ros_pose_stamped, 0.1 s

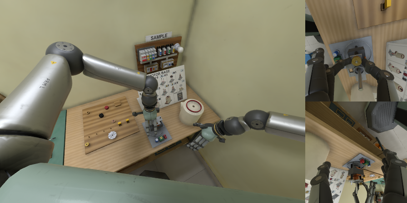R 400 -207 947, 11 46 -88, -97 25 1, 126, tips 0 -75 145, 23 74 147, 0 74 147, -23 74 146. L 457 62 958, 0 1 -100, 97 26 0, 22, tips 0 22 145, 23 -84 143, 0 -18 146, -23 -80 144. Base. Head 7 51. Camera 131 7 1570, 62 7 -78, 11 -99 0
right_pose: {position: {x: 0.3997, y: -0.2073, z: 0.9466}, orientation: {x: -0.593, y: 0.767, z: 0.152, w: 0.192}}
right_gripper: {position: 0.1261}
right_thumb: {thumb_x: 0.0000, thumb_y: -0.0755, thumb_z: 0.1447}
right_index: {index_x: 0.0230, index_y: 0.0739, index_z: 0.1466}
right_middle: {middle_x: 0.0000, middle_y: 0.0737, middle_z: 0.1466}
right_ring: {ring_x: -0.0230, ring_y: 0.0741, ring_z: 0.1463}
left_pose: {position: {x: 0.4568, y: 0.0619, z: 0.9579}, orientation: {x: -0.608, y: -0.794, z: -0.002, w: 0.002}}
left_gripper: {position: 0.0223}
left_thumb: {thumb_x: 0.0000, thumb_y: 0.0216, thumb_z: 0.1448}
left_index: {index_x: 0.0230, index_y: -0.0841, index_z: 0.1430}
left_middle: {middle_x: 0.0000, middle_y: -0.0184, middle_z: 0.1462}
left_ring: {ring_x: -0.0230, ring_y: -0.0796, ring_z: 0.1444}
base: {forward: 0.0000, left: 0.0000, turn_left: 0.000}
head: {pan: 0.115, tilt: 0.889}

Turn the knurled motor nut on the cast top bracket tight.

right_pose: {position: {x: 0.3996, y: -0.2073, z: 0.9469}, orientation: {x: -0.593, y: 0.767, z: 0.152, w: 0.191}}
right_thumb: {thumb_x: 0.0000, thumb_y: -0.0759, thumb_z: 0.1445}
right_index: {index_x: 0.0230, index_y: 0.0744, index_z: 0.1467}
right_middle: {middle_x: 0.0000, middle_y: 0.0745, middle_z: 0.1463}
right_ring: {ring_x: -0.0230, ring_y: 0.0736, ring_z: 0.1462}
left_pose: {position: {x: 0.4568, y: 0.0627, z: 0.9582}, orientation: {x: -0.418, y: -0.909, z: -0.005, w: 0.000}}
left_gripper: {position: 0.0245}
left_thumb: {thumb_x: 0.0000, thumb_y: 0.0221, thumb_z: 0.1447}
left_index: {index_x: 0.0230, index_y: -0.0871, index_z: 0.1420}
left_middle: {middle_x: 0.0000, middle_y: -0.0204, middle_z: 0.1462}
left_ring: {ring_x: -0.0230, ring_y: -0.0837, ring_z: 0.1424}
base: {forward: 0.0000, left: 0.0001, turn_left: 0.000}
